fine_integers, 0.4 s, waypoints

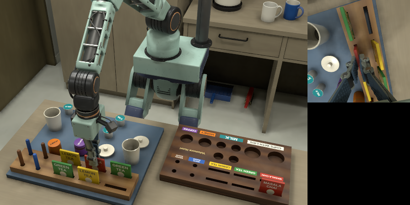R 609 -54 86, 0 1 -100, 100 -1 0, 6. Base. Camera 1372 365 965, -76 -23 -61, -29 96 0
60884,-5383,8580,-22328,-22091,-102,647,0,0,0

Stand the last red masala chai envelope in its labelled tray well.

60655,-4388,16643,-22335,-22093,-117,654,3,0,0
